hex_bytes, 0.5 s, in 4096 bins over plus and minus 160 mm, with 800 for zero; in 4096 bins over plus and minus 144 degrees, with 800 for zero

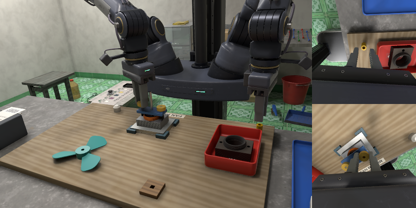R -69 285 687, 0 100 0, -54 0 84, 25. L 249 311 595, 0 100 0, -55 0 -83, 28. Base. Camera 386, -4 40 92, 100 9 0

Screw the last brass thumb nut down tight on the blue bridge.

80680C81E8167DFACAE1C800800800800800800BF9800800800
